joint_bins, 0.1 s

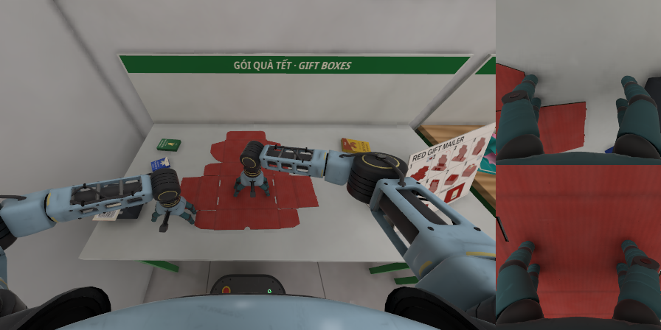R joints 70 14 -96 78 73 -76 -24, 464 -15 14, 0 0 -100, -2 100 0, 112, tips 19 -67 131, 19 66 131, -19 66 131, -19 -67 130. L joints 61 62 -93 122 57 -86 -24, 351 267 28, 0 23 -97, -1 97 23, 112, tips 19 66 131, 19 -63 133, -19 -65 131, -19 66 131. Torso joints 724. Base. Head 0 52. Camera 124 1 617, 62 0 -79, 0 -100 0

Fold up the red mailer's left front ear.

128 128 128 128 128 128 128 255 128 128 128 128 128 128 128 128 128 128 128 128 128 128 128 129 128 127 129 255 128 128 128 128 127 128 128 128 128 128 128 128 128 128 128 128 128 128
